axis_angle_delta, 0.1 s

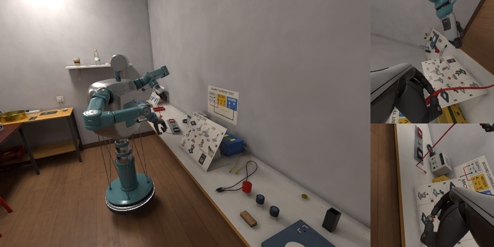R 476 -229 204, 32 -10 -94, 30 96 0, 8, tips 17 30 107, 18 63 108, 6 44 74. L 428 19 369, 37 28 -89, -68 73 -6, 1, tips 18 -35 106, 19 -56 108, 6 -45 62. Base. Camera 847 -1283 698, -19 91 -36, 98 19 -4

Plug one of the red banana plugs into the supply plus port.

right position: 0.0 0.0 0.0; gripper: 0.8; thumb: 0.0 0.0 -0.1; index: 0.0 0.0 0.0; middle: 0.0 0.0 -0.1
left position: -1.9 -2.1 -2.0; rotation: -0.42 0.70 0.58 7.8; gripper: 0.0; thumb: 0.1 -0.7 -0.3; index: 0.2 0.8 -0.5; middle: 0.0 0.0 0.0
base: 0.0 0.0 0.0
